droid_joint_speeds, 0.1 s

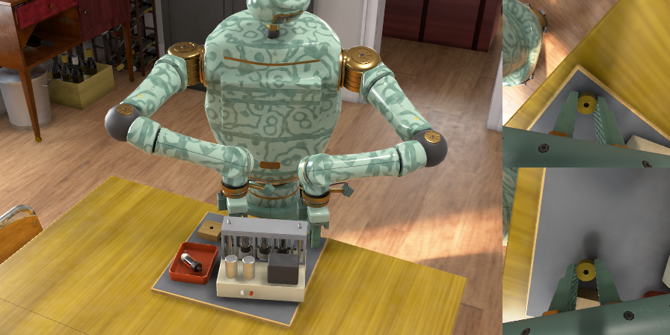R joints 99 25 -105 111 -128 90 -42, 438 -70 27, 0 0 -100, 97 24 0, 23. L joints 82 36 -85 112 -144 109 141, 458 134 27, 0 1 -100, 98 18 0, 23. Torso joints 211. Base. Camera 1740 94 1042, -84 -8 -53, -9 100 0

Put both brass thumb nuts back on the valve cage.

[0.22, 0.02, 0.05, 0.08, 0.19, 0.09, -0.31, 0.87, 0.16, 0.02, 0.06, 0.11, 0.10, 0.16, -0.02, 0.87, 0.000, 0.000, 0.000, 0.00]
